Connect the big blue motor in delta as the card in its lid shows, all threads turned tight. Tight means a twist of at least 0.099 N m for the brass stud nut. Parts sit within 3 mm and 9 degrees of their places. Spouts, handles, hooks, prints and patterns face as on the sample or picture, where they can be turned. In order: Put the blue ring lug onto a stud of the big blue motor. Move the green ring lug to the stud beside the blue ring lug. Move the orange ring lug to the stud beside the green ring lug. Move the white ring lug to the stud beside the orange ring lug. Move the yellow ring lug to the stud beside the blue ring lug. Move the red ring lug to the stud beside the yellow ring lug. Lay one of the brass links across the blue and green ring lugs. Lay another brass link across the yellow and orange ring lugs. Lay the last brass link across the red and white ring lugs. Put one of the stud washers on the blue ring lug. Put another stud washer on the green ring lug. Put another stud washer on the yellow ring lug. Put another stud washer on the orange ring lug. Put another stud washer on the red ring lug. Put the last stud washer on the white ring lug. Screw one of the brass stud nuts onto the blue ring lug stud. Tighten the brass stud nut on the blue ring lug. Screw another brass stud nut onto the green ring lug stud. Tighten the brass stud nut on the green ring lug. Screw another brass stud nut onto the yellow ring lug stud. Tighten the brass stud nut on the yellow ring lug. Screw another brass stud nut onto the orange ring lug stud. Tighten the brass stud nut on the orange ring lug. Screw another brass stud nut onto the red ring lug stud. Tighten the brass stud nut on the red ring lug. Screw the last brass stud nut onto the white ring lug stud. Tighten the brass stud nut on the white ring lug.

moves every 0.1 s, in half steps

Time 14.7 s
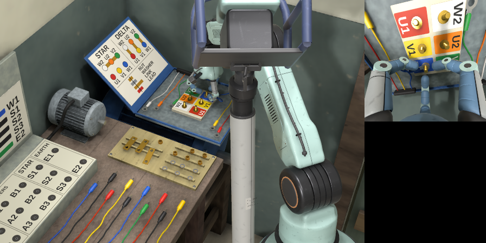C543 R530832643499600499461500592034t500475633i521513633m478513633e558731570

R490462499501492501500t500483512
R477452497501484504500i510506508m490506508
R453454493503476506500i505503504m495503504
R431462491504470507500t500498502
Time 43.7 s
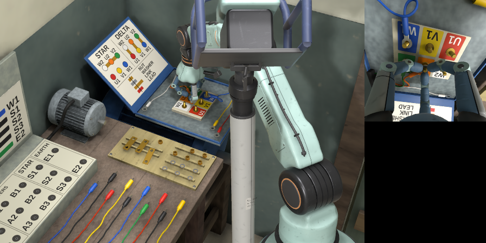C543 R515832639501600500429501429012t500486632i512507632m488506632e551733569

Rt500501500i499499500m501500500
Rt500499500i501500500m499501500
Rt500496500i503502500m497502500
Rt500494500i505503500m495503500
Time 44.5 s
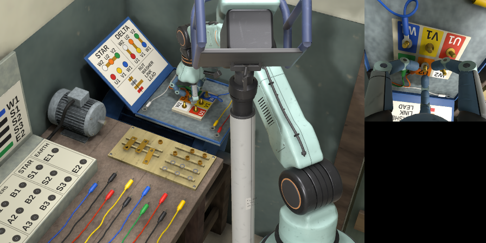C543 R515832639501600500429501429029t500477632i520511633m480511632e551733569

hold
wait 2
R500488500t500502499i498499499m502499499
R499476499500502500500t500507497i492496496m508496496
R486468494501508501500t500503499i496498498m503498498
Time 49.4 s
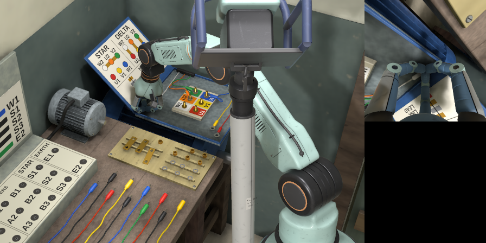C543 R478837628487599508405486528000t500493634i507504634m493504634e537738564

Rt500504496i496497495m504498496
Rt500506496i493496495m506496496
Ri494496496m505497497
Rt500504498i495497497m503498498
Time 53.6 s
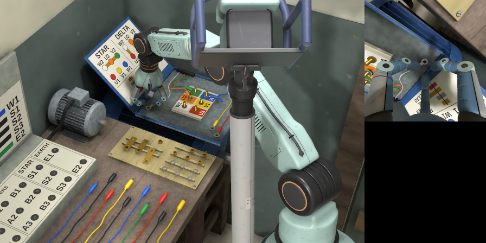C543 R481830629498600504409496541023t500480633i517510633m483510632e536738563

hold
R500502500
hold
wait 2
R499510504500496500500
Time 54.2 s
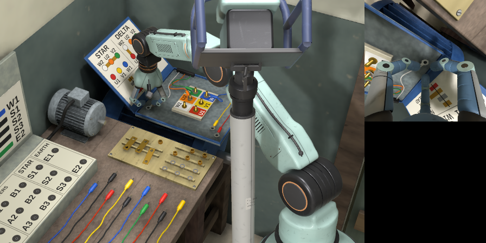C543 R481830629499600504409497542023t500481633i517510633m483510632e535740564

R500520506500492500500
R499526504500490500500
R499528501500492500500
R499524501500496500500
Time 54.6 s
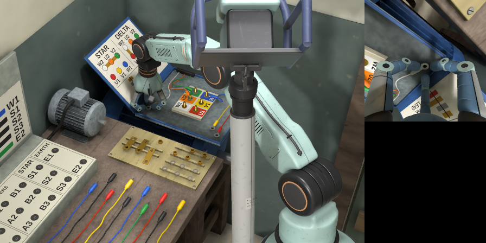C543 R481836630499600504407498536023t500481633i517510633m483510632e534743565

R501518501
R500512500
R500508500
R500504500
hold
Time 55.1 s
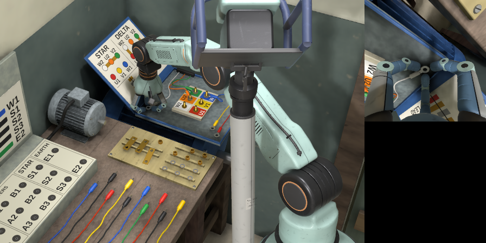C543 R481838630499600504407497536023t500480633i517510633m483510632e534744566

hold
Rt500506500i496497500m504497500
R500504500
Rt500505500i496497500m504497500
Rt500504500i496497500m504498500
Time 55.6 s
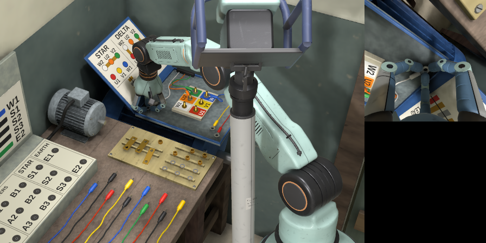C543 R481838630499600504407497536014t500486633i513508633m486507633e534744566

Rt500504500i495497500m504498500
Rt500500499i498499499m501500499
Rt500502497i495498496m504498497
Ri495497495m505497496
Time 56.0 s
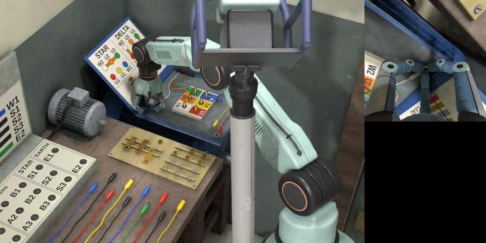C543 R481838630499600504407497536012t500487632i512507633m487507633e534744566

Rm505498497
hold
Rt500502499
hold
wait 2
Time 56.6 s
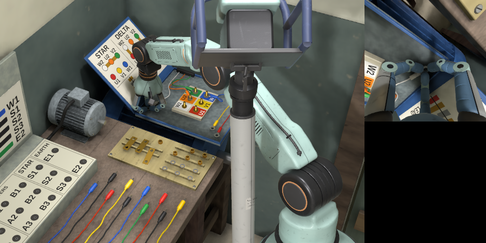C543 R481838630499600504407497536011t500488632i512507633m487507632e534744566

R500494500
R500486500500498500500
R500478500500490500500
R503472500499482499500
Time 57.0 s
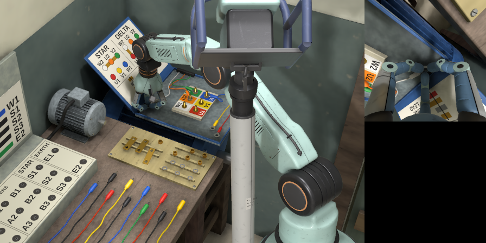C543 R481835630499600504405498531011t500487632i512507633m487507633e534743565

R511464500499474499500
R520458500500466497500
R531462500500464497500
R540468500499464499500
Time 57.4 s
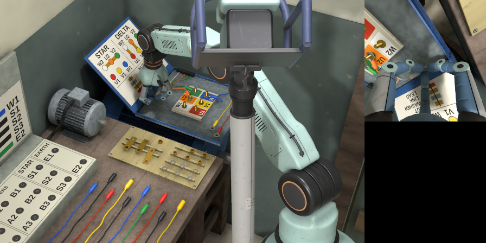C543 R486827630499600503400499506011t500487632i512507633m487507633e538737564

R547476498497464497500
R549482498497464497500
R552488498499464499500t500501500i494498496
R554494500500466497500
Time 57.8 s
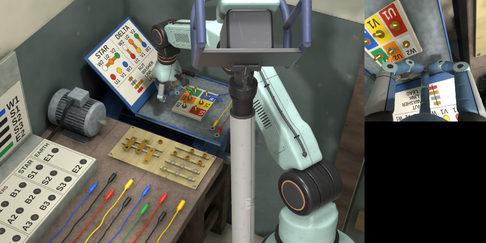C543 R497823629500600502402500479011t500487632i511507633m487507633e544730562

R552498498500466497500
R551504500499464499500
R548510500499464499500
R542516500497464497500
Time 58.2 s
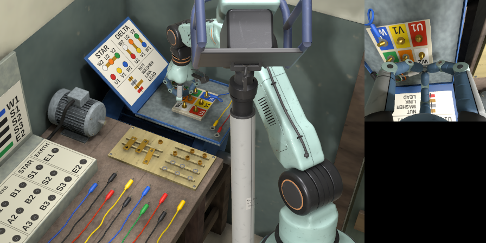C543 R508824629500600501412501453011t500486633i511507632m487507633e550725561

R525518500497464497500
R511520500499466499500
R504516501500470500500t500503498i497498497
R501512501500478500500
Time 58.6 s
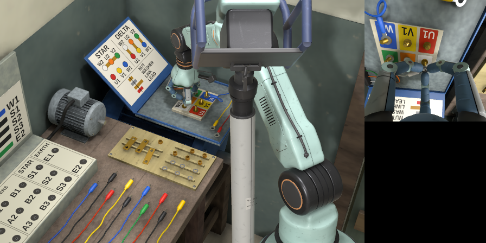C543 R511828629501600500426500433011t500487633i511507632m487507633e551726563

R500506500500488500500
hold
hold
Ri497497498m505497497
hold
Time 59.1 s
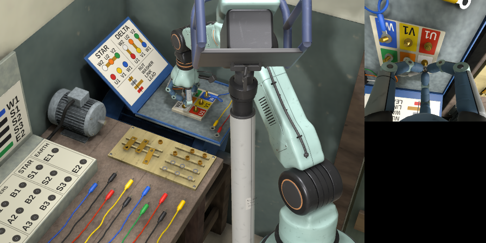C543 R511829629501600500428500430011t500487633i511507632m487507632e550726563

hold
R500506500
R500510503
R500512503
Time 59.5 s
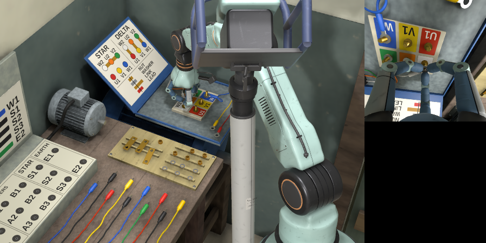C543 R511830629501600500428500431011t500487633i511507632m487507633e550727563

R500514500
R500512500
R500508500
R500504500
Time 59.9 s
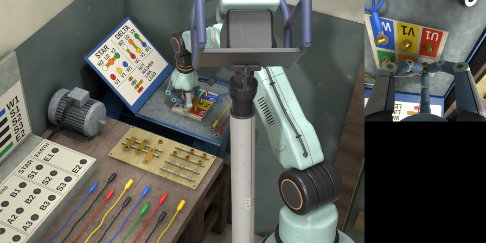C543 R511832629501600500428500431011t500487633i511507632m487507633e550728564

Rm505496496
hold
hold
Rt500502499i499499499m503498498
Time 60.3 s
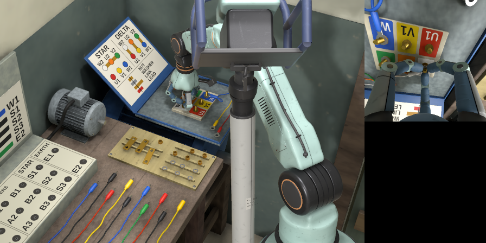C543 R511832629501600500428500431011t500486633i511506632m487507632e550728564

Rt500501500i500501500m501500500
Rt500498500i502502500m498501500
Rt500495500i504503500m496502500
Rt500490500i508504500m492505500
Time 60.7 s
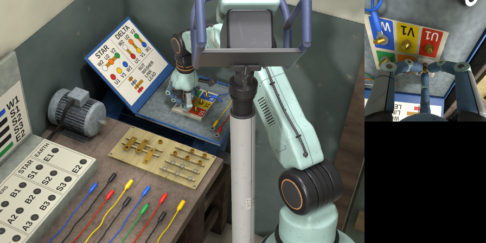C543 R511832629501600500428500431015t500484633i513508632m486508632e550728564

Rm494504500
Rt500496500
Ri502501501
hold
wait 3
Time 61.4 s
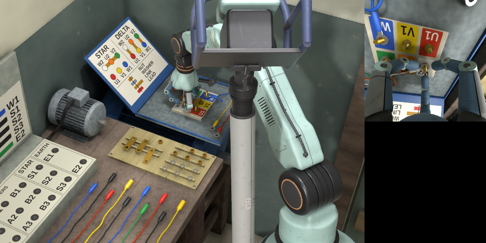C543 R511832629501600500428500431030t500477633i520511633m480512633e550728564

R500488500t500502499i498499499m502499499
R503474497t500507497i492496496m507496496
R513466484500506500500t500503499i497498499m502499499
R527464470500512497500t500506497i493496496m507496496
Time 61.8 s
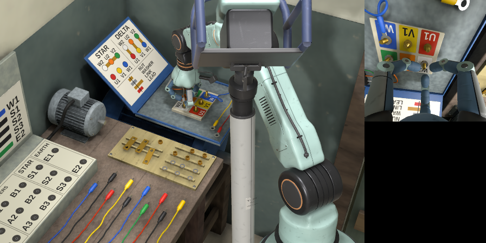C543 R512828628501600500427500432020t500482631i515509631m484509630e551724562

R546472450500518497500t500499501i499500501m500500501
R560484433500524497500t500503499i495497498m505497498
R563494430500526497500t500497502i504502503m497502503
R562504432500526497500
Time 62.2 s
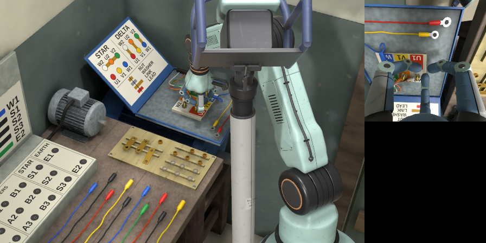C543 R524824615502600500417502445015t500483631i512507630m486508630e558712552

R552514444500524497500
R538520459500524497500
R522522474500524497500
R510520490500524497500
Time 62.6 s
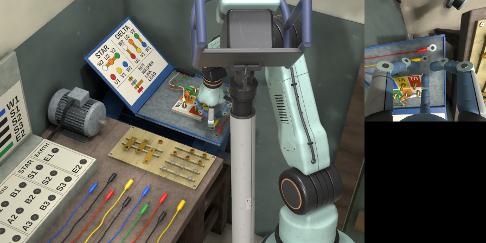C543 R533827605504600501408504462023t500480632i516509633m483510632e562708547

R501516499500520497500
R499512499500516497500
R500508500
R500502500500502500500
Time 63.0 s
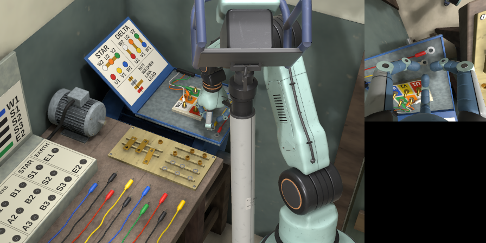C543 R533830605506600500404506473023t500480632i516509633m483510632e561709548

hold
hold
hold
R500510503500504500500
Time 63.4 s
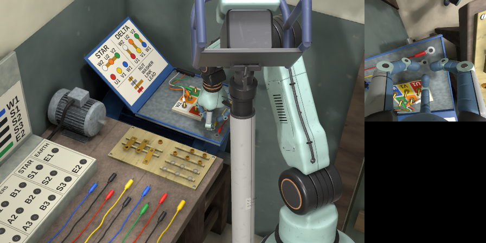C543 R533830605506600500404506473023t500480632i516509633m483510632e561709548

R501520504500510500500
R501526504500510500500
R500526503501508501500
R500522500501506501500
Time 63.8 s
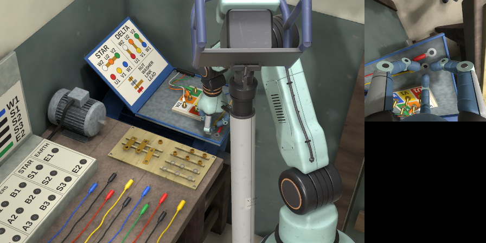C543 R533836605505600500402505480023t500480632i516509633m483510632e560711551

R500518500
R500512500
R500508500
hold
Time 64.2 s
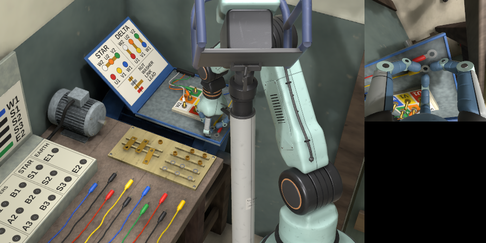C543 R533838606505600501402505481022t500482631i516509633m483510632e559712552

Rt500499502
hold
Rt500498503
hold
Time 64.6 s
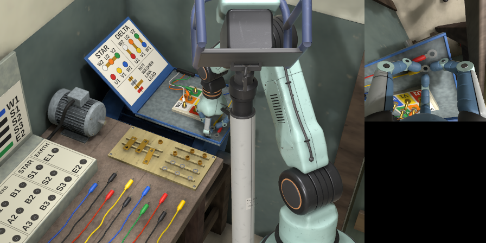C543 R533838606506600501402506481022t500482631i516509633m483510632e559713552

R500506497t500503502i496498500m504498500
hold
Rt500504501i496497500m504498500
Rt500504500i496497500m504498500
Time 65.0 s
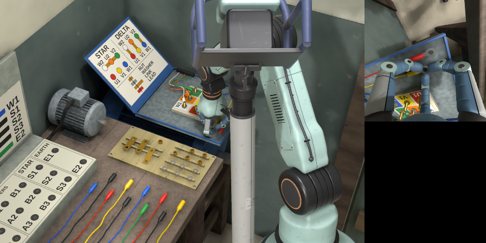C543 R533838605505600500402505481013t500486633i512507633m487508632e559713553

R500502500500500500500t500504500i496497500m504497500
Rt500500499i499500499m501499499
R500502500t500502498i496498497m503498497
Rt500503497i495498496m504497496
